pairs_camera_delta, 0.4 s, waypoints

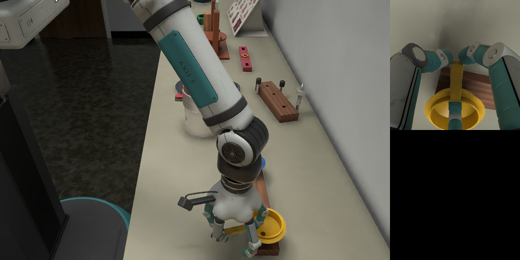R 74 216 685, -2 79 61, 63 -46 62, 69, tips 0 -18 147, 19 -6 147, 32 44 146, -32 44 146, -53 -17 146. Base. Camera 1413, 0 -80 -61

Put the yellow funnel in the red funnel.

position x=+0 y=+0 z=+0 rotation rx=-0.1 ry=+0.4 rz=+0.3 grip=-16 thumb thumb_x=+0 thumb_y=+6 thumb_z=-2 index index_x=-12 index_y=+4 index_z=-2 middle middle_x=+0 middle_y=+1 middle_z=+0 ring ring_x=+9 ring_y=-14 ring_z=+0 little little_x=-1 little_y=+0 little_z=+0 | base forward=+0 left=-1 turn_left=+0.0
